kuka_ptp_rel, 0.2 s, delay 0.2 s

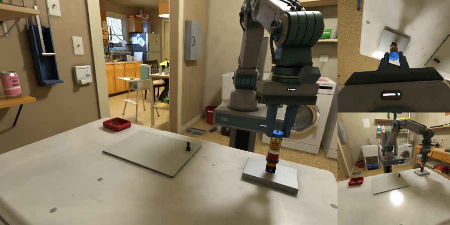R joints -8 39 14 74 -9 68 -2, 642 167 126, 0 0 -100, 41 -91 0, 27. Torso joints 476. Camera 1136 150 307, -83 -48 -30, -50 87 0

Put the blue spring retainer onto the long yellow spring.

PTP_REL {A1 0.00, A2 -0.14, A3 0.02, A4 0.17, A5 0.01, A6 -0.16, A7 0.04}
GRIP(47.9)
